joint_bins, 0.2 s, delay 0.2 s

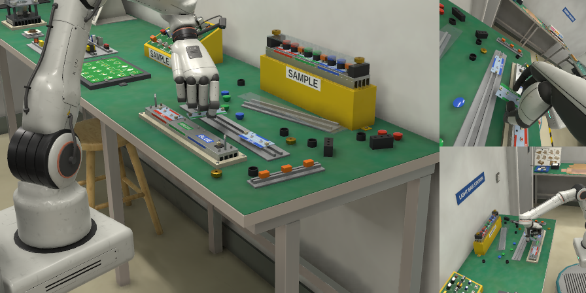R joints -19 22 91 -64 116 102, 555 52 49, 1 -1 -100, -46 -89 0, 18, tips 24 39 154, 24 94 156, 9 63 94, -14 59 84, -31 57 76. Torso joints 334. Base. Camera -604 -1176 688, 64 66 -39, 71 -71 -3

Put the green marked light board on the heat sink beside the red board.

132 132 121 133 142 141 29 128 128 128 128 128 128 128 128 128 128 128 128 128 128 128 128 128 128 128
